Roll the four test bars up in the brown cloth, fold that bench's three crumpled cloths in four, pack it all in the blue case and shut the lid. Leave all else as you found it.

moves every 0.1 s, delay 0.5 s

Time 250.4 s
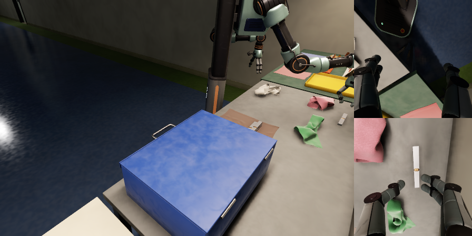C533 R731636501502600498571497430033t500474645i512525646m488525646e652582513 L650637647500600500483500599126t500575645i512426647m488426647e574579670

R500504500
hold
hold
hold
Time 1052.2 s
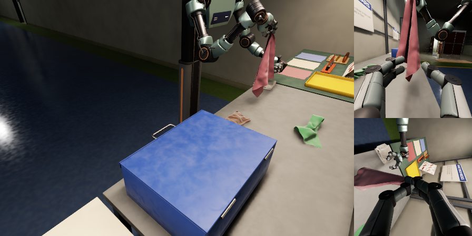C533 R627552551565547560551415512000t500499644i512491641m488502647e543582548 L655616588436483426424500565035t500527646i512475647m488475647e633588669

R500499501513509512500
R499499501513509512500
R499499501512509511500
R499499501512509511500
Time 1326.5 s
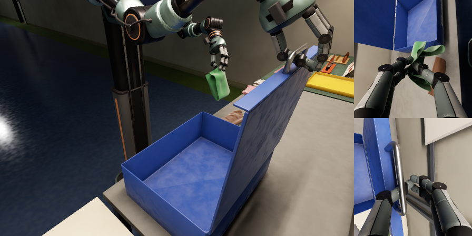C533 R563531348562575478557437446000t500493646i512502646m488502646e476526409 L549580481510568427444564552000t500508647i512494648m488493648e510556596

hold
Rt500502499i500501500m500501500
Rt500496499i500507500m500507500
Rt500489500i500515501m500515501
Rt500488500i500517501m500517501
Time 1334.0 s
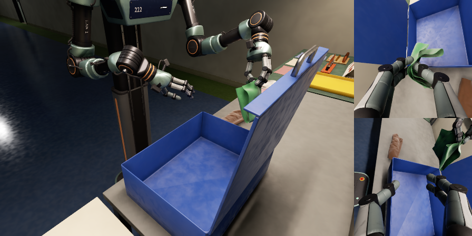C533 R506588426575563522562447442056t500463646i512536647m488536647e402571461 L572575426488575435434543562000t500508647i512494648m488493648e525564514

B500497500
B501490500
B503479500
B505467500
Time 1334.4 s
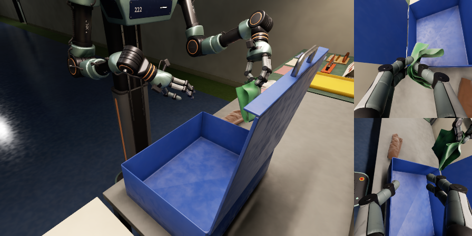C533 R506588426575563522562447442056t500463646i512536647m488536647e402571461 L572574427488575435434543562000t500508647i512494648m488493648e525564514

B506457500
B506448500
B507442500
B508436500
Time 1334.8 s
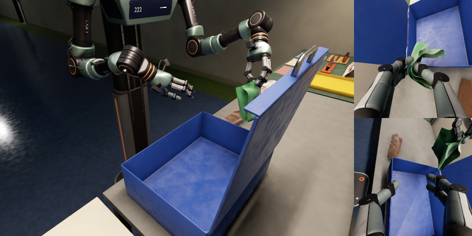C533 R505588425574563521562447442056t500463646i512536647m488536647e399571458 L571574426488575434434543561000t500508647i512494648m488493648e523564511

B509434500
B509430501
B509430501
R499500499 B509432500
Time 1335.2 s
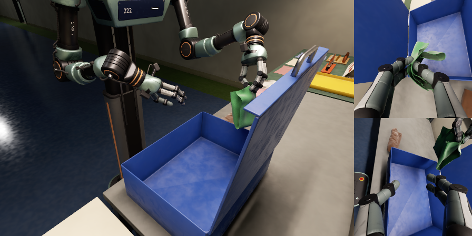C533 R494588408574563522562447442056t500463646i512536647m488536647e387571440 L559575409488575435434543562000t500508647i512494648m488493648e511564494

B509435500
B508440500
B506448500
B505456500
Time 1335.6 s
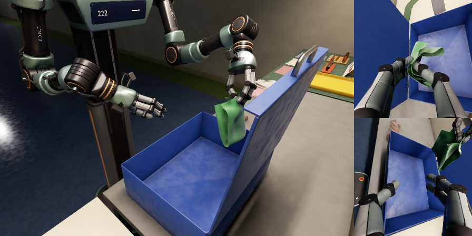C533 R478588386574563522562447442056t500463646i512536647m488536647e371571417 L543574387488575435434543561000t500508647i512494648m488493648e494564471

B504465500
B503476500
B502486500
hold
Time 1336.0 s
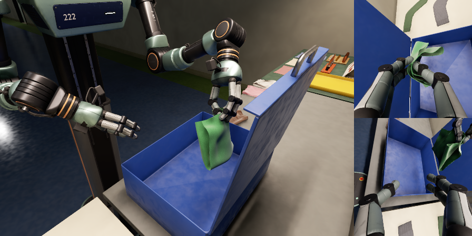C533 R461588363575563522562447442056t500463646i512536647m488536647e356571397 L527574364489575435434543562000t500508647i512494648m488493648e479564450

hold
hold
hold
hold
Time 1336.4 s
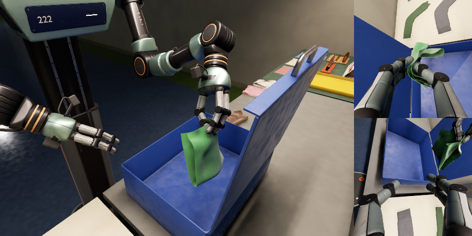C533 R453588352575563522562447442056t500463646i512536647m488536647e349571388 L519574353489575435434543562000t500508647i512494648m488493648e473564441

hold
hold
hold
hold
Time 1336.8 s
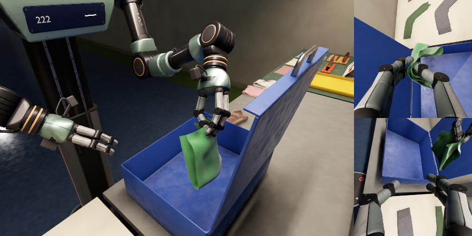C533 R454588353574563522562447442056t500463646i512536647m488536647e349571387 L519574354488575435434543561000t500508647i512494648m488493648e473564441

hold
hold
hold
hold
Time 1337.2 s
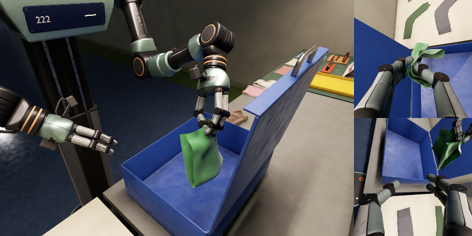C533 R454588352575563522562447442056t500463646i512536647m488536647e349571387 L519574353488575435434543562000t500508647i512494648m488493648e473564441

hold
hold
hold
hold
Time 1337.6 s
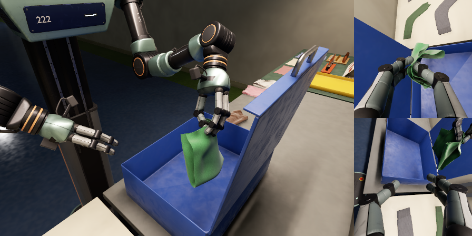C533 R454588352574563522562447442056t500463646i512536647m488536647e349571387 L519574353488575435434543561000t500508647i512494648m488493648e473564441

hold
hold
hold
L499500502500495504500
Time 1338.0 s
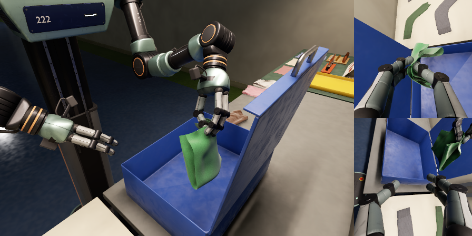C533 R454588352575563522562447442056t500463646i512536647m488536647e349571387 L519574353488575435434543561000t500508647i512494648m488493648e473564441

L499501503499491508500
L499501503499489510500
L500501503499489510500
L499501503499489511500
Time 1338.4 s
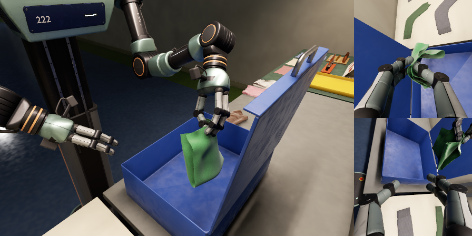C533 R454588352575563522562447442056t500463646i512536647m488536647e349571387 L519574353488575435434543561000t500508647i512494648m488493648e473564441

L499501503499488511500
L499501503499488510500
L499501503500489510500
L500500503499489510500
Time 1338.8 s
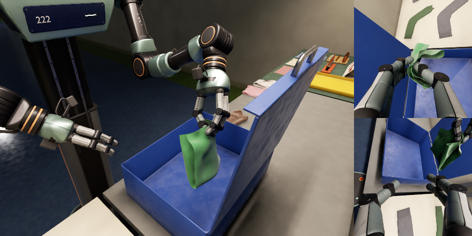C533 R454588352575563522562447442056t500463646i512536647m488536647e349571387 L519575354488573433423536552000t500508647i512494648m488493648e472565443

L500500503499489510500
L499501504499489510500
L499501503499488510500
L499501503499489510500
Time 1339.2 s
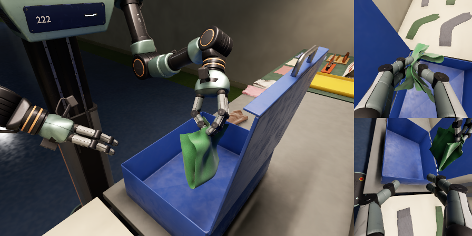C533 R454588352574563522562447442056t500463646i512536647m488536647e349571387 L519576355489571430410524538000t500508647i512494648m488493648e471566446

L499501503500489510500
L499501503500489510500
L499501503499489510500
L499501503499488510500
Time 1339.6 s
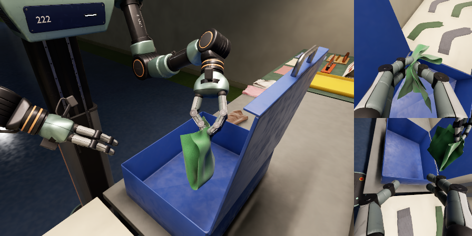C533 R454588352574563522562447442056t500463646i512536647m488536647e349571387 L519576356490568428403510522000t500508647i512494648m488493648e470567448

L499501503499488510500
L499501503499489510500
L499501503499489510500
L499501502499489510500
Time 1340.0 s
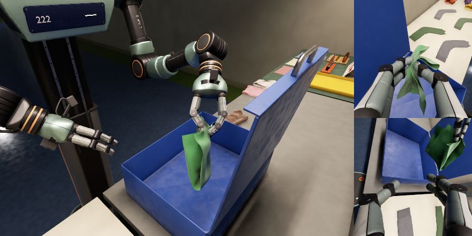C533 R454588352574563522562447442056t500463646i512536647m488536647e349571387 L519577356492567426400495506000t500507647i512494648m488493648e469568450

L499501503500489510500
L499501503500489510500
L499501503499488510500
L499501503499488510500
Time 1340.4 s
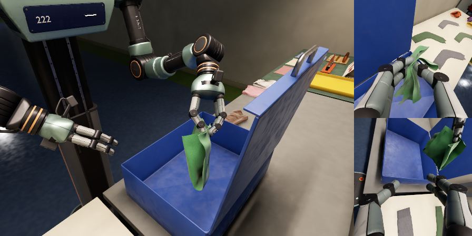C533 R454588352575563522562447442056t500463646i512536647m488536647e349571387 L519578357495565424402481490000t500507647i512494648m488493648e467569452

L499500503499489510500
L499500502499489510500
L499501502499489510500
L499501503500489510500
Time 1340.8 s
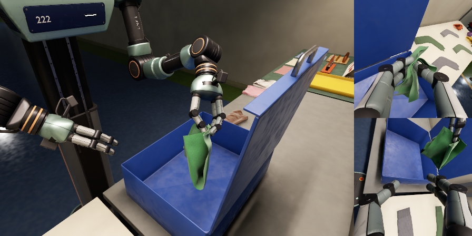C533 R454588352574563522562447442056t500463646i512536647m488536647e349571387 L519579358498564423409467474000t500507647i512494648m488493648e464570453

L499501503500489510500
L499501503499488510500
L500501503499488510500
L499500503499489510500
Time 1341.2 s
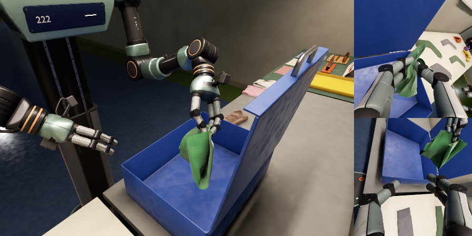C533 R454588352575563522562447442056t500463646i512536647m488536647e349571387 L519579359502563422421453461000t500507647i512494648m488493648e462570454

L499500503499490509500
L499501502500493506500
hold
hold
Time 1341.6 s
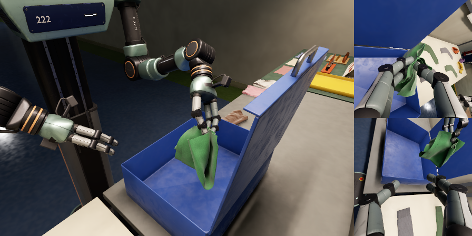C533 R454588352574563522562447442056t500463646i512536647m488536647e349571387 L519580359506563422436442449000t500507647i512494648m488493648e460571455

hold
hold
hold
hold
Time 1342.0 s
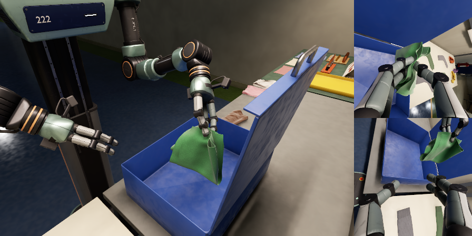C533 R454588352575563522562447442056t500463646i512536647m488536647e349571387 L519581360508563423449436442000t500507647i512494648m488493648e458571455

hold
L498517498
L497537495499500501500
L497548493t500480490i500516493m500515493
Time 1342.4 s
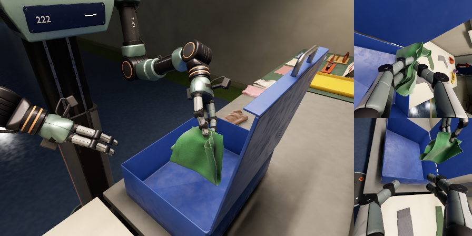C533 R454588352575563522562447442056t500463646i512536647m488536647e349571387 L519581360508563423449436442000t500507647i512494648m488493648e458571455

L498546493
L497544494t500477487i500519491m500517491
L497541496t500474485i500521489m500520489
L498538498t500472483i500523488m500522488
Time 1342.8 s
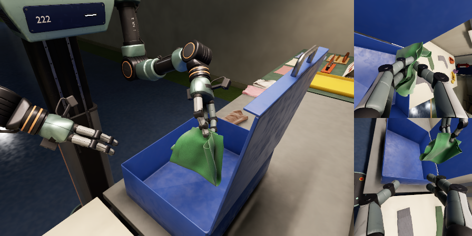C533 R454588352575563522562447442056t500463646i512536647m488536647e349571387 L519586359508563423449436442000t500507647i512494648m488493648e457571456

L500534499t500469480i500525486m500524487
L500533500t500470481m500523487
L500531501501500499500t500475485i500521489m500519490
L501526503502500498500t500480489i500516492m500515492
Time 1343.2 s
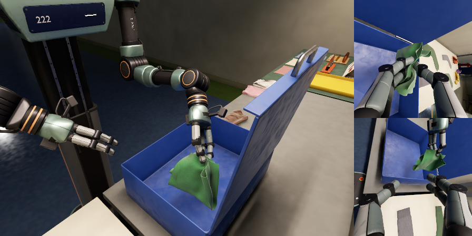C533 R454588352574563522562447442056t500463646i512536647m488536647e349571387 L518605356507563422450435443000t500507647i512494648m488494648e455572456

L503519504503500497500t500482491i500515493m500514494
L504514506505499496500
L505511507506500495500
L505509507506500494500
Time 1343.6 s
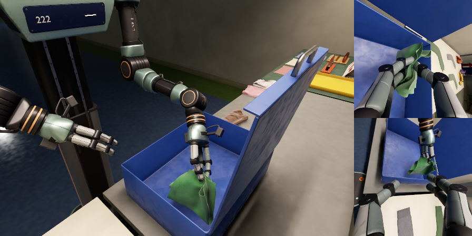C533 R454588352575563522562447442056t500463646i512536647m488536647e349571387 L518620355508563422450435443000t500507647i512494648m488494647e457571455

L506508508506500494500
L506508508506500495500
L506508509506500495500
L506507509506499494500
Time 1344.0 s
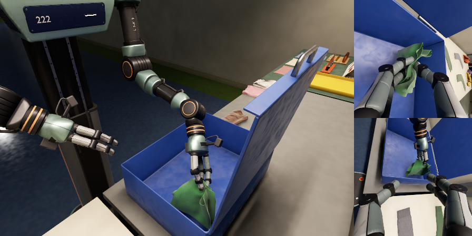C533 R454588352575563522562447442056t500463646i512536647m488536647e349571387 L519629357511566426447441439000t500507647i512494648m488493648e458571455

L506507509506499494500
L507507509506500494500
L507506508506500495500
L504503506504500497500
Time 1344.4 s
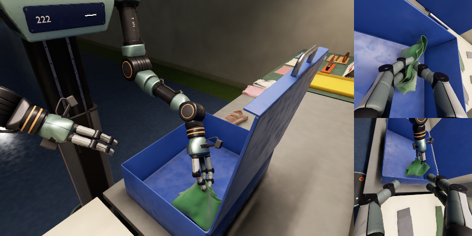C533 R454588352575563522562447442056t500463646i512536647m488536647e349571387 L522633360516571432442451435000t500507647i512494648m488493648e459571454

hold
hold
hold
hold
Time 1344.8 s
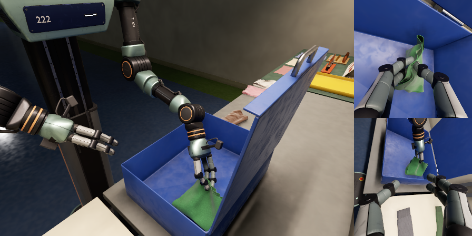C533 R454588352575563522562447442056t500463646i512536647m488536647e349571387 L525636363522576438439462431000t500507647i512494648m488493648e458571454

L501502504
L503504508
L503505510499500501500
L503504510
L503505509
L503505507499500500500
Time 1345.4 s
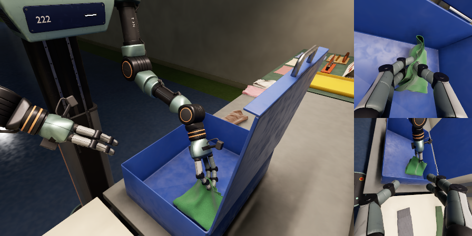C533 R454588352575563522562447442056t500463646i512536647m488536647e349571387 L526637364524577440438464430000t500507647i512494648m488493648e458571454

L503505504498500501500
L503506501498500502500
L503507500498500502500
L503507500498500502500
